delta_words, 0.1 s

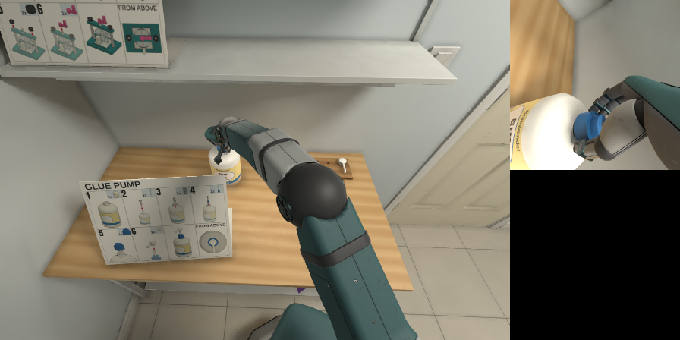R -126 590 611, 19 92 34, -78 -7 62, 44, tips 15 16 125, 21 75 125, 4 75 125. Base. Head 34 50. Camera 779, 0 77 64, 100 0 0

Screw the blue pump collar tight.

R away 1 tipnear 5 cw 7 tipleft 4 close 3t500503500i500499500m500499500 B500500500 E499499
